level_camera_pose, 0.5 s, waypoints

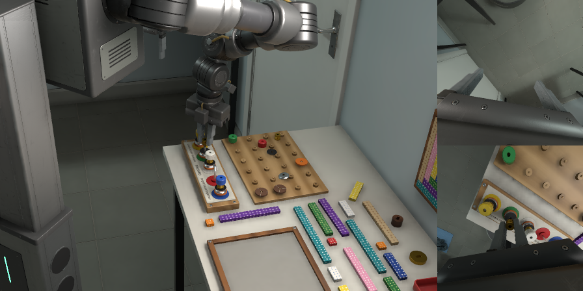R -4 926 1372, -4 100 2, 87 5 -48, 17. L -202 840 1739, 0 100 0, -88 0 48, 110. Camera 1010, 2 57 82, 100 -3 0
R499731593496600502587505452017 L450710685500600500412500548110

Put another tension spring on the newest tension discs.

R499735593496600502587505452000
